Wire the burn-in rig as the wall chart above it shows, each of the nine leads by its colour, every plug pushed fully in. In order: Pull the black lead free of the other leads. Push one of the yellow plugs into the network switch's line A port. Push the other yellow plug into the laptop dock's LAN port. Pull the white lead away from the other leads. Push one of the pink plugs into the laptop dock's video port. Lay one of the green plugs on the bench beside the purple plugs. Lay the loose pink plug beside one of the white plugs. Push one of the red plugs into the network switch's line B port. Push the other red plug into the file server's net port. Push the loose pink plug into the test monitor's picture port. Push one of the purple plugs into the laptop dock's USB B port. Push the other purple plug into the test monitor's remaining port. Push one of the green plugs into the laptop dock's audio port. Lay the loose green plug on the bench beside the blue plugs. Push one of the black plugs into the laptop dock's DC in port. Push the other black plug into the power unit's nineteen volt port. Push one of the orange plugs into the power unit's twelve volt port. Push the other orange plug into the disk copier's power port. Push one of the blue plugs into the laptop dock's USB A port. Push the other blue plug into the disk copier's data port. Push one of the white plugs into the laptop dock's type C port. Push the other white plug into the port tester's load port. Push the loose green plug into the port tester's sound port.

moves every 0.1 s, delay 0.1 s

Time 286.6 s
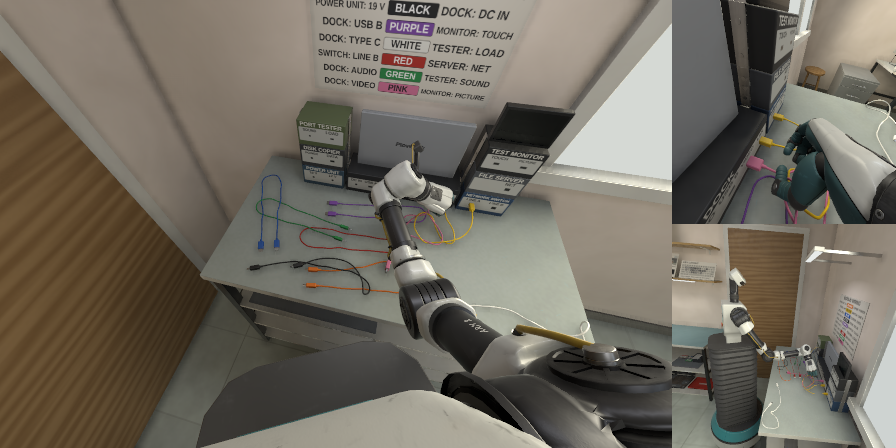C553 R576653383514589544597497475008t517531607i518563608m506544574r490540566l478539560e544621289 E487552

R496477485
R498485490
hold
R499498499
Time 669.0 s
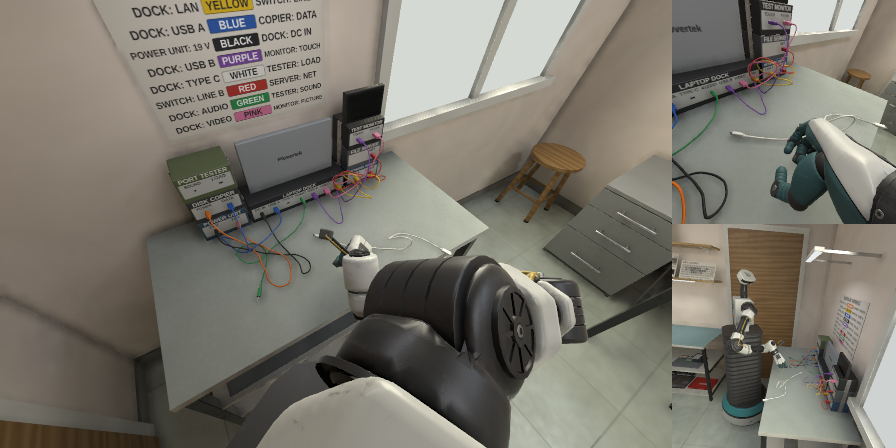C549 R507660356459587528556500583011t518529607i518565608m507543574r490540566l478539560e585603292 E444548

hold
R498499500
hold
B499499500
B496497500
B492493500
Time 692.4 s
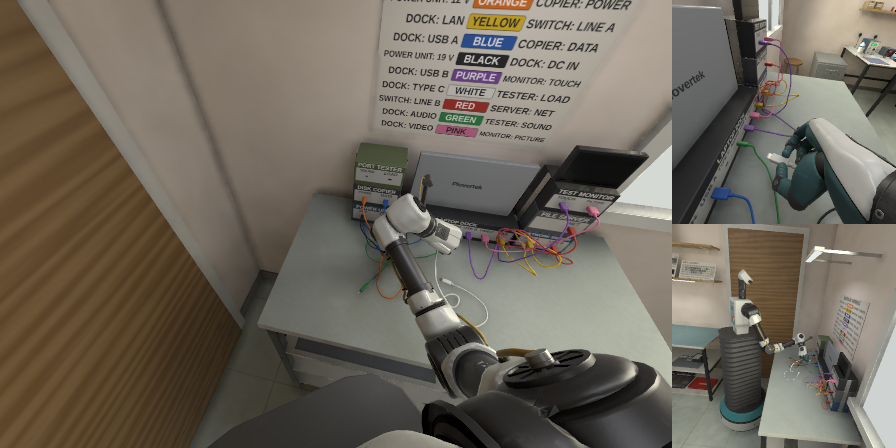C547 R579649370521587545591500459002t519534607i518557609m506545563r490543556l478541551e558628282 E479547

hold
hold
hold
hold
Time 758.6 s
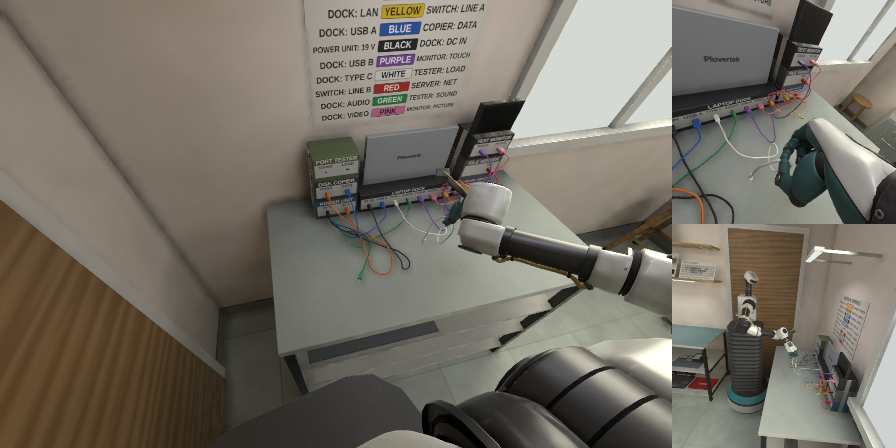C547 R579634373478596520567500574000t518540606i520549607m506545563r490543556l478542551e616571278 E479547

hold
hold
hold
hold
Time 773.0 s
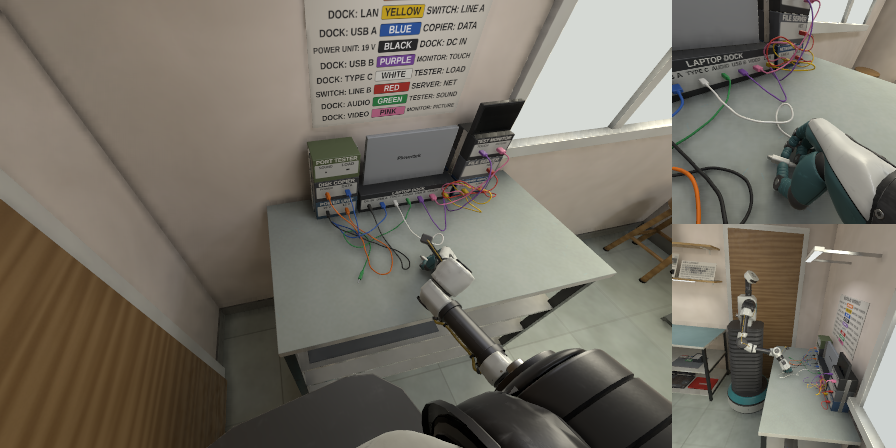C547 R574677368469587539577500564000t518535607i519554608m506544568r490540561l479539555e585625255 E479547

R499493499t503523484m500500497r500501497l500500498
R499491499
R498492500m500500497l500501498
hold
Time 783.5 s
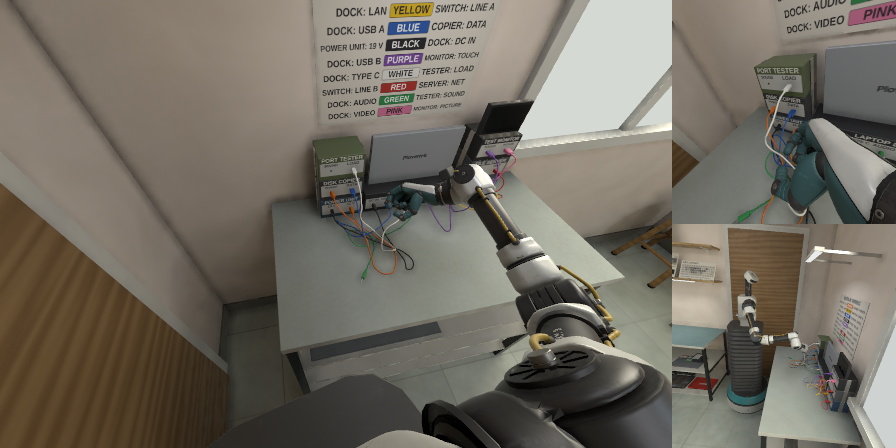C548 R540635380434569471461501592008t518530606i518563608m506544574r490540566l478539560e592604290 E479547

B475503547
B482502535
B491501517
hold
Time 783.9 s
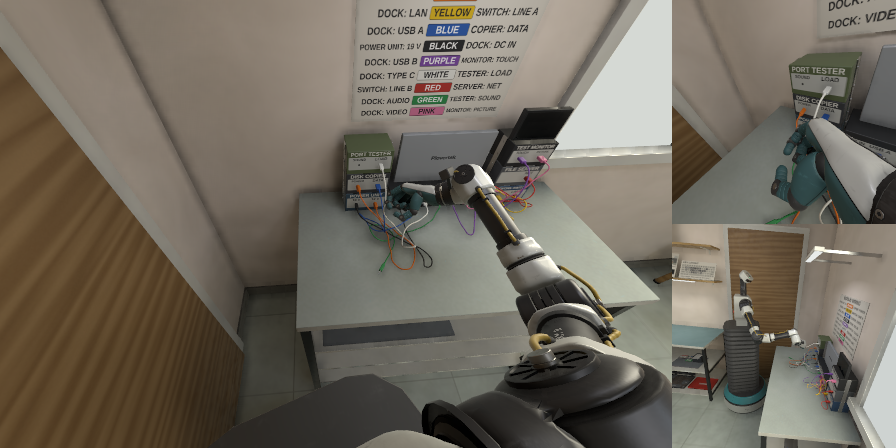C547 R540634381434570472461500592008t518530606i518563608m506544574r490540566l478539560e591604294 E479547

hold
hold
hold
hold
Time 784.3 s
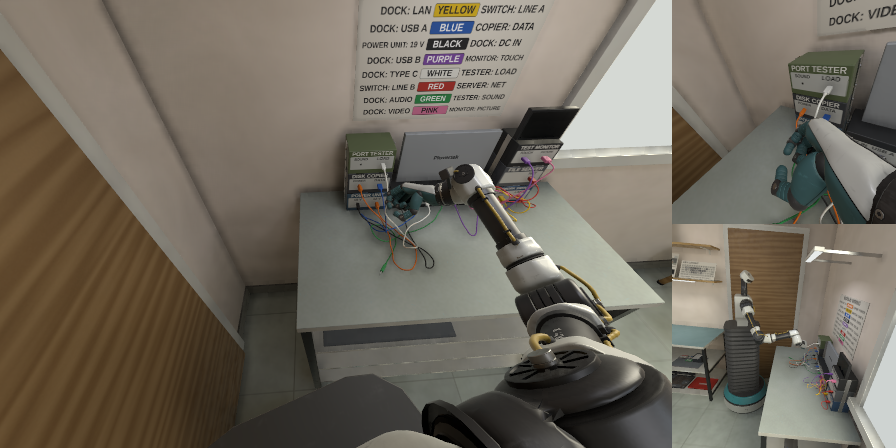C548 R540635380434569471461501592008t518530606i518563608m506544574r490540566l478539560e591604291 E479547

hold
hold
hold
hold
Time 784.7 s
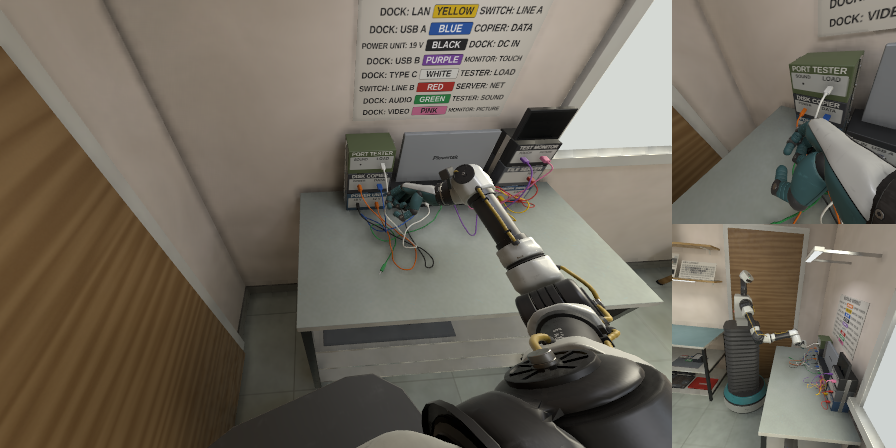C547 R540635380434570471461501592008t518530606i518563608m506544574r490540566l478539560e591604292 E479547

R499500495503499498500
R500502490506497496500
R501504483510495494500
R501506478514494492500
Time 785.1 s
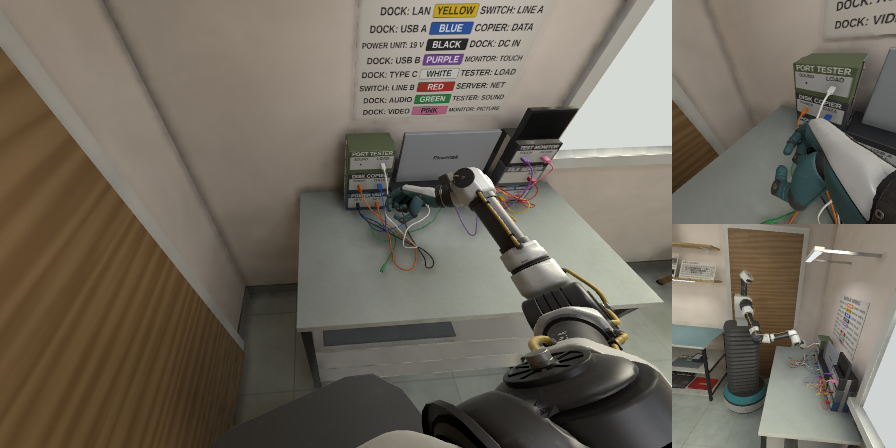C547 R541636378438574474458497591008t518530606i518563608m506544574r490540566l478539560e593604290 E479547

R501510473517492490500
R501514470520490488500
R501521469520488488500
R501528471518486488500
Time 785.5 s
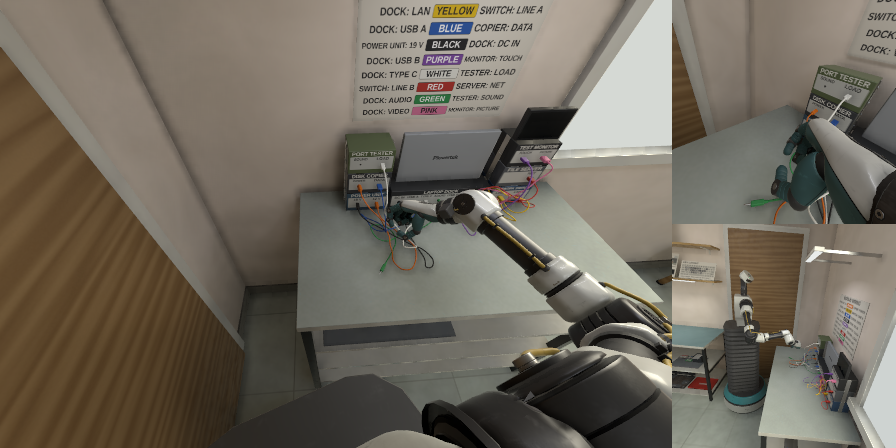C547 R542642367453587488445481582008t518530606i518563608m506544574r490540566l478539560e604598280 E479547

R501538483511484490500
R500545496502483492500
R497541509492484495500
R495531516486486497500
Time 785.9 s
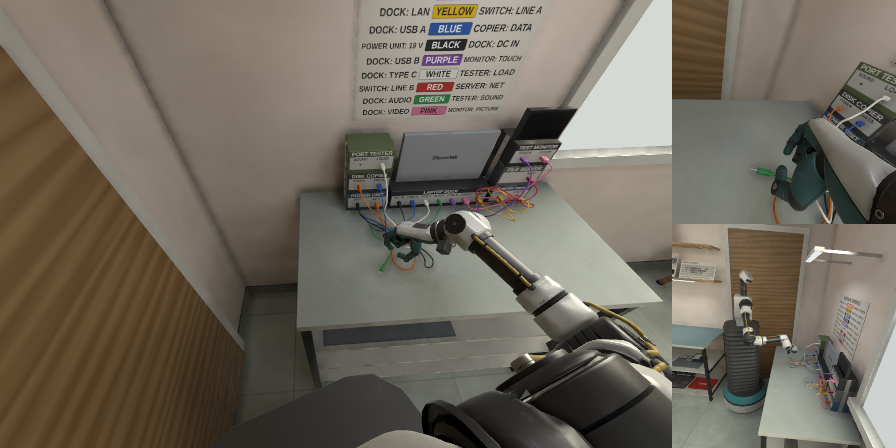C547 R543659362467594489426481564008t518530606i518563608m506544574r490540566l478539560e600605276 E479547

R495522516484488498500
R495516511484490498500
R496509506487493498500
R496504501491495499500
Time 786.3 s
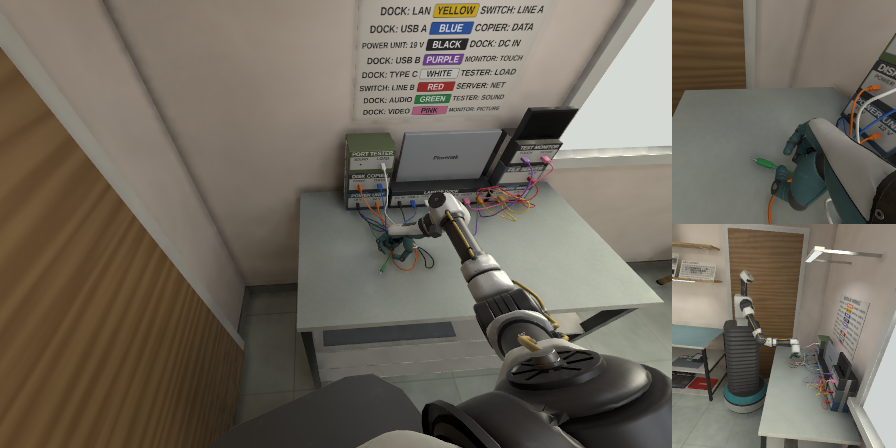C548 R542669367473589463416496554008t518530606i518563608m506544574r490540566l478539560e577614293 E479547

R498501499496497499500
hold
hold
R499499497500500500500
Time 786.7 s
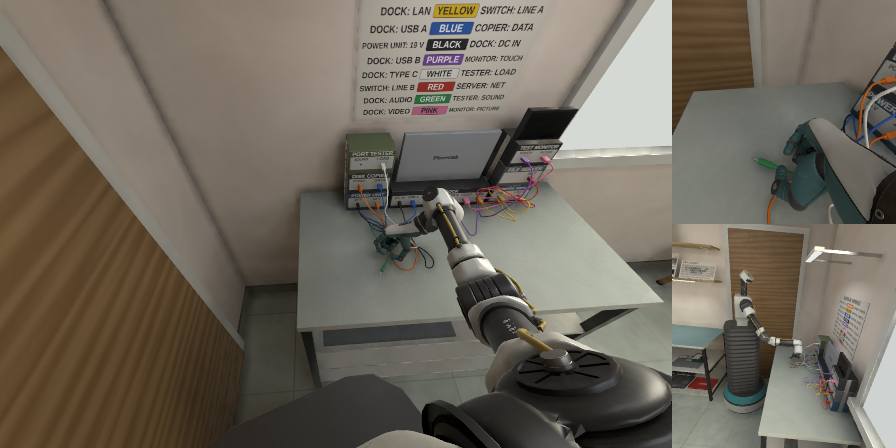C547 R542670367475587457414500551008t518530606i518563608m506544574r490540566l478539560e570612300 E479547

R495504490
R491509482500501500500
R493511484
R497510491
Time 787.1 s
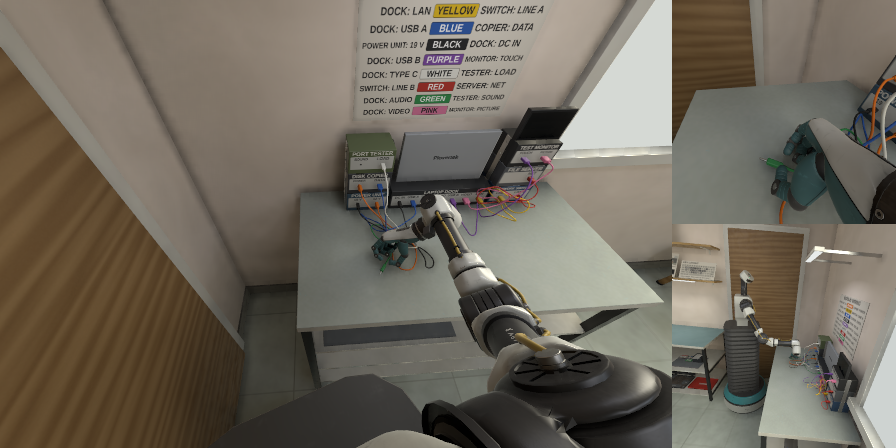C547 R539673362475587457414500551008t518530606i518563608m506544574r490540566l478539560e571615296 E479547

R498507497
R499504499
R499501499
R499500499
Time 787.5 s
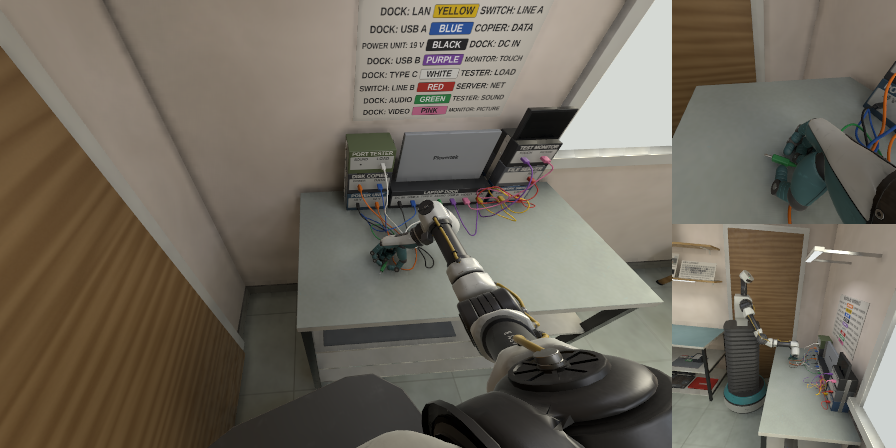C547 R539676362474587457414500551008t518530606i518563608m506544574r490540566l478539560e571616295 E479547

Rt500505500i501495500
hold
Ri501495500
Ri500495500
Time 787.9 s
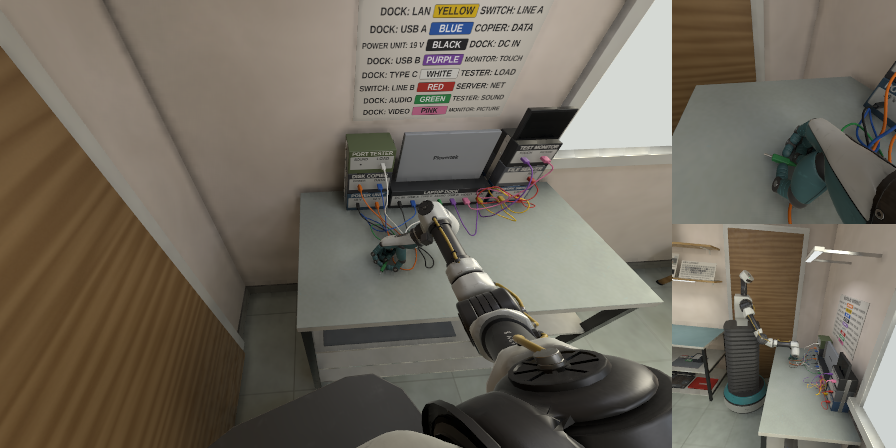C547 R539677362474587457414500551002t518535606i519559608m506544574r490540566l478539560e570616295 E479547

Rt500501500i500497500
Rt500504497i501493496m500500499r500500499l501500499
Rt502513492i503487491m500500497r500500497l501500497
Rt502519487i504482486
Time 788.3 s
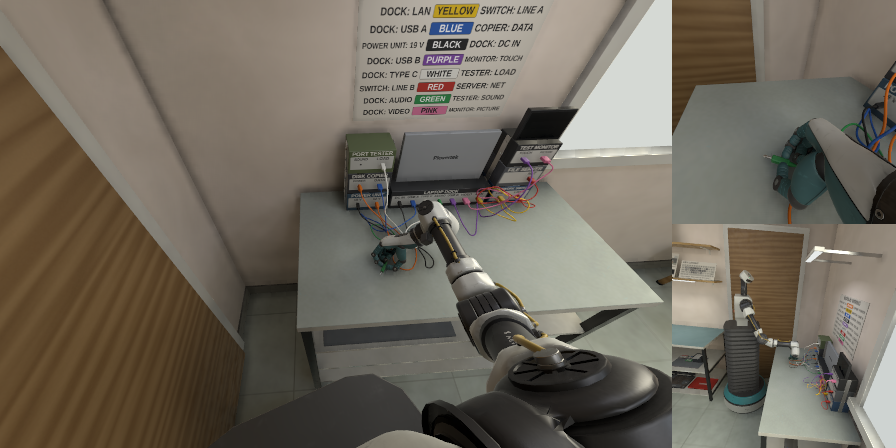C547 R539677362474587457414500551000t518535606i519556608m506544574r490540566l479539559e570616295 E479547

Rt502518488m500500497r500500497l501500497
Rt502520487i504480486m500500497r500500497l501500497
Rm500500497r500500497
R500496499i504480486m500500497r500500497l500500498
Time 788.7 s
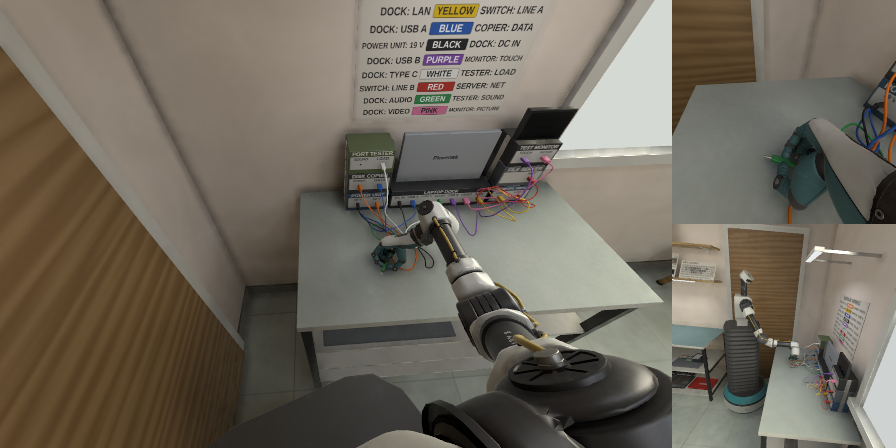C547 R539677362474587457414500551000t518536606i519556608m507544570r490540561l479539555e570616295 E479547

R500494499
R500491499t503520487i504480485m500500497r500501497l500501498
R499490498
R499492498m500500497
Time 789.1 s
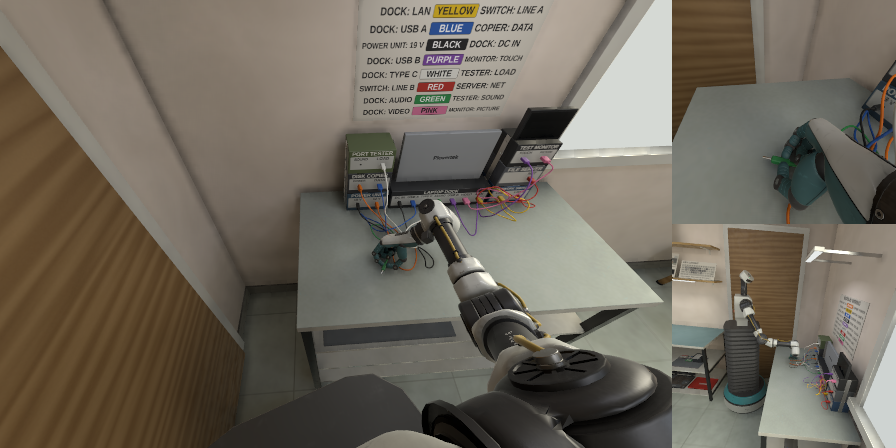C547 R539675362474587457414500551000t517536606i519556609m507544566r490540558l479540553e571616294 E479547

Rr500501499l500501499
R500498499
Rm500501498r499501499l500501499
R500498499500501500500
R500495498502503500500
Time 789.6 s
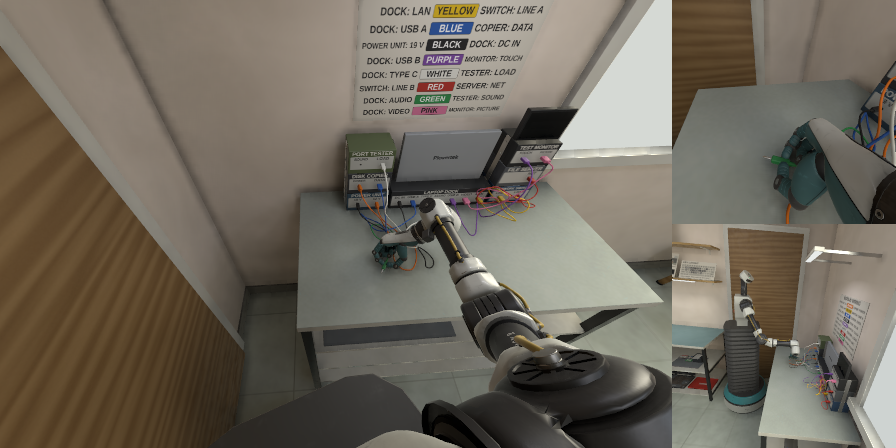C547 R539674362474587457414500551000t517536606i519556609m507544563r490541557l478541551e572616294 E479547

R501489496504505501500r500502499l500501500
R502481492507508502500
R503473488508512504500
R505464484508517505500
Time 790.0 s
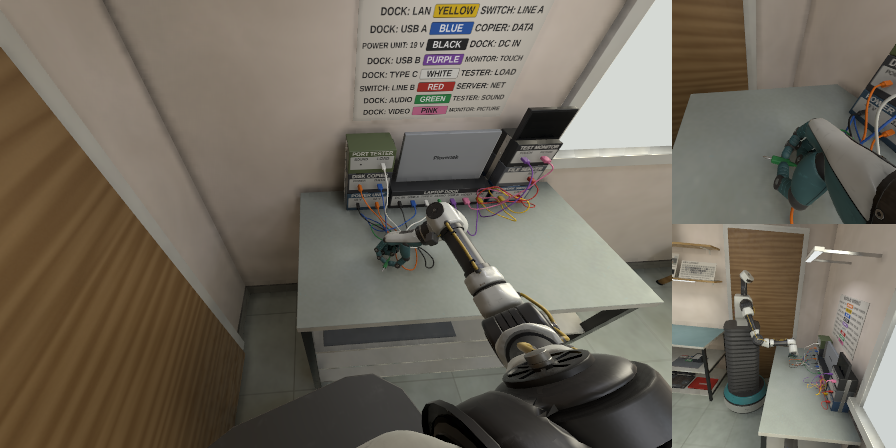C547 R540668360469589466419495559000t517536606i519556609m507545562r490543556l478542551e580616287 E479547

R506457485506520506500
R506453495498519508500
R506454508491518510500
R507460519487516510500
